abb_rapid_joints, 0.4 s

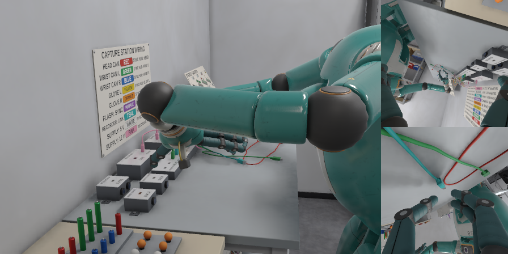R joints 54 55 -45 75 -67 103 1, 392 -239 853, -55 50 -66, -80 -53 27, 24, tips 0 -21 145, 12 20 146, -12 19 146. L joints 43 81 -28 92 -48 85 28, 411 301 995, -13 -73 -67, 97 6 -25, 126, tips 0 101 126, 12 -102 129, -12 -102 128. Torso joints 473. Base. Camera 209 1140 1275, 24 -94 -24, -97 -24 -3
T_ROB_R: MoveAbsJ [54.0,54.7,-44.7,74.5,-66.8,103.0,0.8], vmax, fine, tool0;
T_ROB_R: g_MoveTo 24.1;
T_ROB_R: Set_thumb [0.0,-21.3,145.3];
T_ROB_R: Set_index [11.5,20.3,146.2];
T_ROB_R: Set_middle [-11.5,19.4,146.2];
T_ROB_L: MoveAbsJ [43.2,81.3,-28.3,92.3,-47.8,85.1,27.6], vmax, fine, tool0;
T_ROB_L: g_MoveTo 126.1;
T_ROB_L: Set_thumb [0.0,101.5,125.7];
T_ROB_L: Set_index [11.5,-102.1,128.7];
T_ROB_L: Set_middle [-11.5,-102.4,128.4];
Set_torso [472.7];
Set_base [0.0,0.0,0.0];

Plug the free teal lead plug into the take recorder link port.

T_ROB_R: MoveAbsJ [53.9,54.7,-45.1,74.9,-67.2,102.4,2.6], vmax, fine, tool0;
T_ROB_R: g_MoveTo 18.0;
T_ROB_R: Set_thumb [0.0,-16.3,145.3];
T_ROB_R: Set_index [11.5,16.3,146.2];
T_ROB_R: Set_middle [-11.5,15.4,146.2];
T_ROB_L: Set_thumb [0.0,102.6,125.3];
T_ROB_L: Set_index [11.5,-101.9,128.6];
T_ROB_L: Set_middle [-11.5,-102.0,128.4];
